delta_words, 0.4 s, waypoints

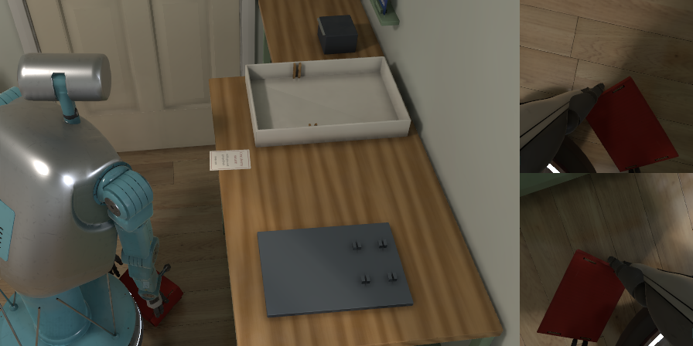R -380 1897 1200, -47 52 71, 31 85 -42, 29, tips 56 104 75, 27 144 97, 11 152 103. L -451 1898 1262, 77 53 -36, 46 -85 -26, 28, tips 55 -104 74, 27 -143 96, -2 -150 105. Base. Camera 2049, 1 73 68, 100 -1 0

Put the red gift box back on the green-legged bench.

R left 1 up 2 away 3 tipaway 1 tipleft 1 close 15t500500500i500500500m491490510 L right 2 up 2 near 3 tipnear 1 tipright 1 close 16t500500501i500500501m512509508 B500500500
